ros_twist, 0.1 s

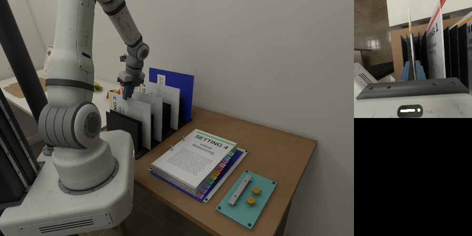R 145 447 212, -38 11 -92, 72 66 -22, 14. Base. Camera 275 -510 609, 8 87 -49, 99 -14 -8

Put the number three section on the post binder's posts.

twist: {linear: {x: -0.005, y: 0.001, z: -0.013}, angular: {x: 0.00, y: 0.00, z: 0.00}}
gripper: {position: 0.014}
cmd_vel: {linear: {x: 0.000, y: 0.000}, angular: {z: 0.00}}
